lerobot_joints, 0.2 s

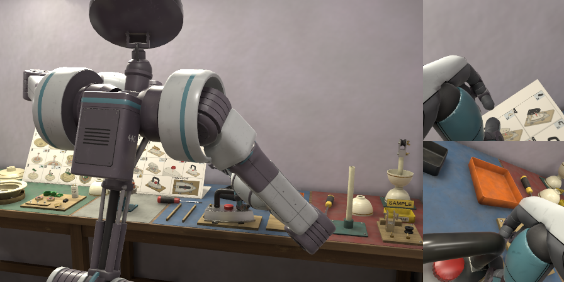R joints 48 34 -46 117 8 -102 75, 638 -159 62, 0 -1 -100, 87 -50 1, 0, tips 24 46 133, 27 70 136, 9 54 80. L joints 117 54 -101 106 37 -56 74, 848 245 343, 37 2 -93, -93 -4 -37, 5, tips 25 -40 134, 26 -77 136, 9 -54 92. Torso joints 507. Base. Camera -988 -625 677, 92 35 -20, 36 -93 0
{"right_j1.pos": 48.0, "right_j2.pos": 34.0, "right_j3.pos": -46.3, "right_j4.pos": 117.4, "right_j5.pos": 8.1, "right_j6.pos": -102.5, "right_j7.pos": 75.2, "right_grip.pos": 0, "right_thumb_x.pos": 24.1, "right_thumb_y.pos": 46.3, "right_thumb_z.pos": 133.0, "right_index_x.pos": 27.4, "right_index_y.pos": 70.1, "right_index_z.pos": 136.1, "right_middle_x.pos": 9.0, "right_middle_y.pos": 53.8, "right_middle_z.pos": 79.6, "left_j1.pos": 116.7, "left_j2.pos": 54.1, "left_j3.pos": -100.8, "left_j4.pos": 105.8, "left_j5.pos": 37.4, "left_j6.pos": -56.3, "left_j7.pos": 74.3, "left_grip.pos": 5, "left_thumb_x.pos": 24.6, "left_thumb_y.pos": -39.8, "left_thumb_z.pos": 133.5, "left_index_x.pos": 26.5, "left_index_y.pos": -76.9, "left_index_z.pos": 135.8, "left_middle_x.pos": 8.7, "left_middle_y.pos": -54.3, "left_middle_z.pos": 92.4, "t1.pos": 507.3, "forward.pos": 0.0, "left.pos": 0.0, "turn_left.pos": 0.0}

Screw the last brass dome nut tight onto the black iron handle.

{"right_j1.pos": 47.9, "right_j2.pos": 37.7, "right_j3.pos": -46.4, "right_j4.pos": 118.4, "right_j5.pos": 13.2, "right_j6.pos": -93.7, "right_j7.pos": 67.2, "right_grip.pos": 0, "right_thumb_x.pos": 24.1, "right_thumb_y.pos": 45.3, "right_thumb_z.pos": 133.0, "right_index_x.pos": 27.4, "right_index_y.pos": 71.1, "right_index_z.pos": 136.1, "right_middle_x.pos": 9.0, "right_middle_y.pos": 53.6, "right_middle_z.pos": 80.8, "left_j1.pos": 116.7, "left_j2.pos": 54.0, "left_j3.pos": -100.8, "left_j4.pos": 105.8, "left_j5.pos": 37.4, "left_j6.pos": -56.3, "left_j7.pos": 74.3, "left_grip.pos": 4, "left_thumb_x.pos": 24.6, "left_thumb_y.pos": -39.1, "left_thumb_z.pos": 133.8, "left_index_x.pos": 26.5, "left_index_y.pos": -76.7, "left_index_z.pos": 135.7, "left_middle_x.pos": 8.7, "left_middle_y.pos": -54.4, "left_middle_z.pos": 91.8, "t1.pos": 507.2, "forward.pos": 0.0, "left.pos": 0.1, "turn_left.pos": 0.0}
